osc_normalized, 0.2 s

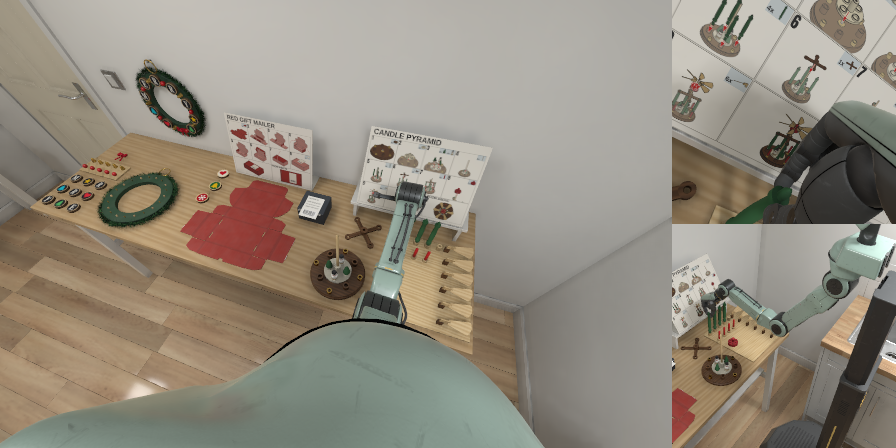R 766 -26 166, 0 -1 -100, 98 -18 0, 5, tips 19 39 148, 21 73 150, 8 53 86, -13 49 77. Base. Camera 101 22 936, 57 18 -80, 30 -95 0

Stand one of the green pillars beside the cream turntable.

[0.001, 0.000, 0.076, 0.000, 0.000, 0.000, 1.00, 0.000, 0.000, 0.000, 0.000, 0.000, 0.000, 0.000, 0.001, -0.020, 0.000, 0.000, -0.008, 0.000, 0.000, 0.000]
